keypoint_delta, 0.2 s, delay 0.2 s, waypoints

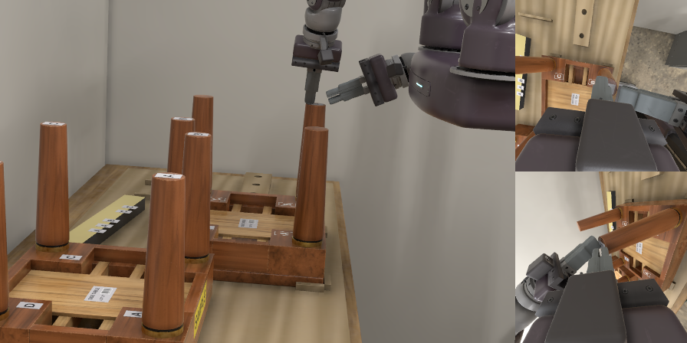R 171 237 1761, -91 42 6, 42 91 -3, 4. L 125 240 1771, -4 94 35, 100 7 -6, 0. Base. Camera 1391, 1 22 97, 100 -6 0

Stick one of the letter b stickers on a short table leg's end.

R506497500498497499502505499 L499500501502501499502502499 B500501500
